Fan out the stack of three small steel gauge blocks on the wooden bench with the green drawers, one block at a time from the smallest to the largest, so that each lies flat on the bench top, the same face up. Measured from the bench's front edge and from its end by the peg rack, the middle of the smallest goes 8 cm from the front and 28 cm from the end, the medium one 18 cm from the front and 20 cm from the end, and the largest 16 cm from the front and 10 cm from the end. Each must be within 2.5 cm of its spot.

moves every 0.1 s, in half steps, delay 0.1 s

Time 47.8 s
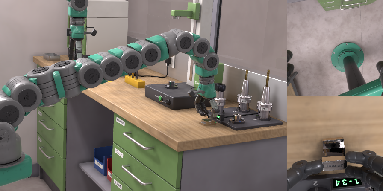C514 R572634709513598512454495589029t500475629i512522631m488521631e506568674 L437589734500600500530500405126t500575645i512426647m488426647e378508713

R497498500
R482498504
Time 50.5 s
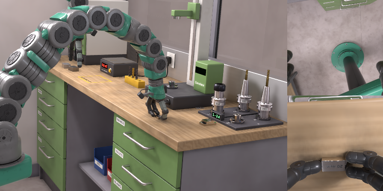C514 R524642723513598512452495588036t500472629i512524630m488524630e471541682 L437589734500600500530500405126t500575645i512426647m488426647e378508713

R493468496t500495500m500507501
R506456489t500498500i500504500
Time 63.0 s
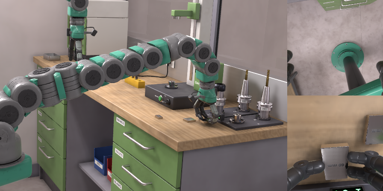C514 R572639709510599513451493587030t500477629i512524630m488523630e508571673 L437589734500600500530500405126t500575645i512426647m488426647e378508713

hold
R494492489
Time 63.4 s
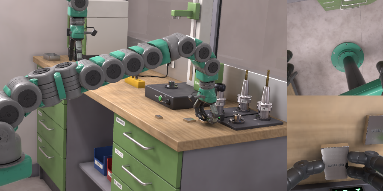C514 R572638707511598514451493587030t500477629i512524630m488523630e506566671 L437589734500600500530500405126t500575645i512426647m488426647e378508713

R467486453500502500500
R463492446
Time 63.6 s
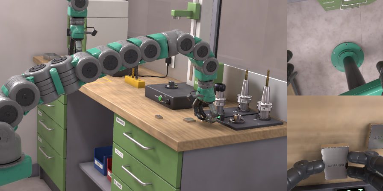C514 R569637703511598514451493587030t500477629i512524630m488523630e503558667 L437589734500600500530500405126t500575645i512426647m488426647e379508713

R464500445
R477514458
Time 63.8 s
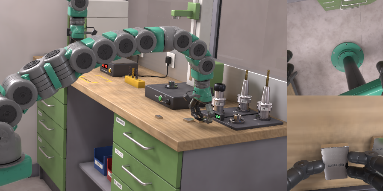C514 R564637696511598514452493587030t500477629i512524630m488523630e499552663 L437589734500600500530500405126t500575645i512426647m488426647e379508713

R491522475
R500528492
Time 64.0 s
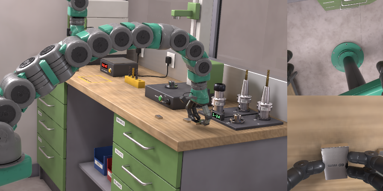C514 R563638693511598514452493587030t500477629i512524630m488523630e499551661 L437589734500600500530500405126t500575645i512426647m488426647e379508713

R504520499
hold
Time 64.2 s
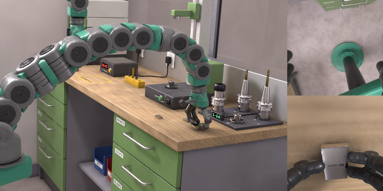C514 R563642693511598513452493587030t500477629i512524630m488523630e500553661 L437589734500600500530500405126t500575645i512426647m488426647e378508713

hold
R500500500
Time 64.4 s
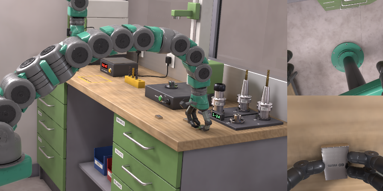C514 R563642693511599513452493587030t500477629i512524630m488523630e500553661 L437589734500600500530500405126t500575645i512426647m488426647e378508713

hold
Rt500508496i500493498m500495499
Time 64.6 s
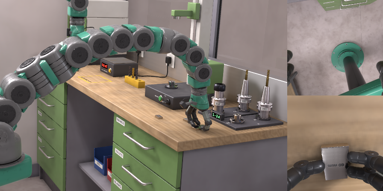C514 R563642693511599513452493587030t500477629i512524630m488523630e500553661 L437589734500600500530500405126t500575645i512426647m488426647e378508713

R500502500t500503499i500498500m500498500
Rt500499500i500501500m500501500
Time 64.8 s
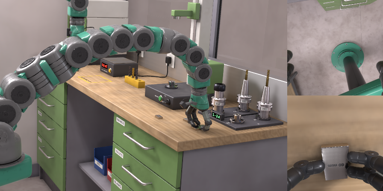C514 R563642693511599513452493587030t500477629i512524631m488523630e500553661 L437589734500600500530500405126t500575645i512426647m488426647e378508713

Rt500498500
Rt500498500i500502499m500503500
Rt500497500i500502499m500503500
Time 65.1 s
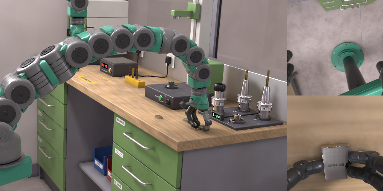C514 R563642693511599513452493587032t500476629i512526631m488524630e500553661 L437589734500600500530500405126t500575645i512426647m488426647e378508713

R500498500t500493500i500506499m500506500
R494482497t500489504i500510507m500511507
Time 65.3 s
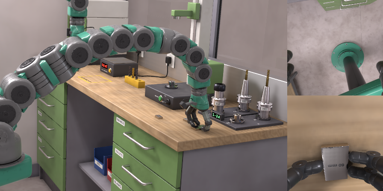C514 R563642693511599513452493587035t500474629i512527630m488526630e500553661 L437589734500600500530500405126t500575645i512426647m488426647e378508713

R487462493t500487510i500515515m500513514
R476442487t500483515i500513514m500514514
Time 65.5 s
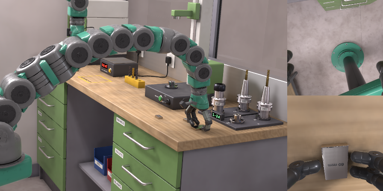C514 R562638692511598513452493587054t500465633i512537637m488535636e498550660 L437589734500600500530500405126t500575645i512426647m488426647e379508713

R465432482t500486512
R448434471i500506504m500508505
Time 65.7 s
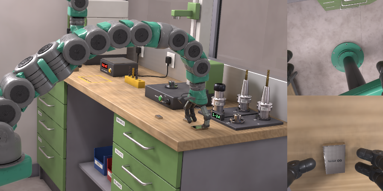C514 R559633691511598514452493587068t500457642i512543644m488542643e494544658 L437589734500600500530500405126t500575645i512426647m488426647e379508713

R433444462
R428446459i500503501
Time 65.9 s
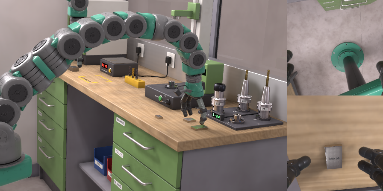C514 R553627687512598514452494587078t500451646i512546646m488546646e487536654 L437589734500600500530500405126t500575645i512426647m488426647e379508713

R426450461
R432450463
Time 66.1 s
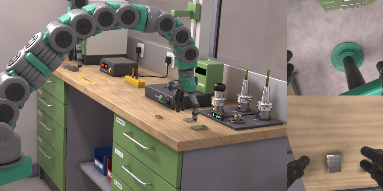C514 R545621683512598514452494587080t500451646i512548647m488548647e480529650 L437589734500600500530500405126t500575645i512426647m488426647e379508713

R440456466
R450470473e459466485
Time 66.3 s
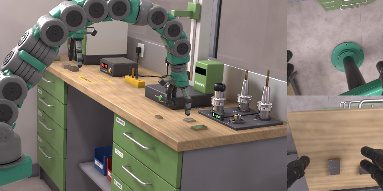C514 R538616679512598514452494587080t500451646i512548647m488548647e474523647 L437589734500600500530500405126t500575645i512426647m488426647e379508713

R466474480
R482488490
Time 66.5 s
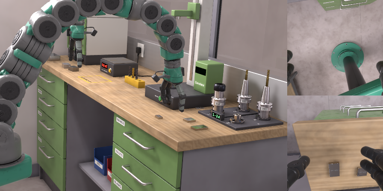C514 R533612676512598514452494587080t500451646i512548647m488548647e470520646 L437589734500600500530500405126t500575645i512426647m488426647e379508713

hold
hold
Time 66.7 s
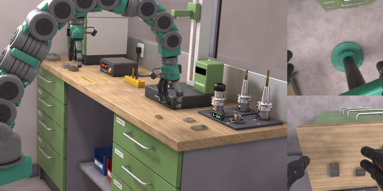C514 R532612676511598514452494587080t500451646i512548647m488548647e469520646 L437589734500600500530500405126t500575645i512426647m488426647e378508713

hold
hold
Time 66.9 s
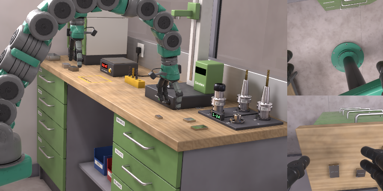C514 R532612676511598513452493587080t500451646i512548647m488548647e470520646 L437589734500600500530500405126t500575645i512426647m488426647e378508713

hold
hold
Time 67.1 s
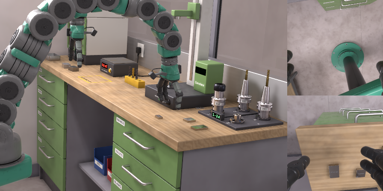C514 R532612676511599513452493587080t500451646i512548647m488548647e470520646 L437589734500600500530500405126t500575645i512426647m488426647e378508713

hold
hold
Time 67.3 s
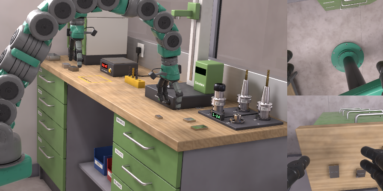C514 R532612676511599513452493587080t500451646i512548647m488548647e470520646 L437589734500600500530500405126t500575645i512426647m488426647e378508713

hold
hold
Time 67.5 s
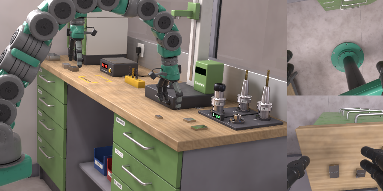C514 R532612676511599513452493587080t500451646i512548647m488548647e470520646 L437589734500600500530500405126t500575645i512426647m488426647e378508713

hold
hold
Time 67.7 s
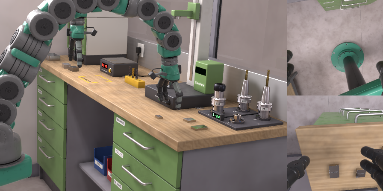C514 R532612676511599513452493587080t500451646i512548647m488548647e470520646 L437589734500600500530500405126t500575645i512426647m488426647e378508713

done
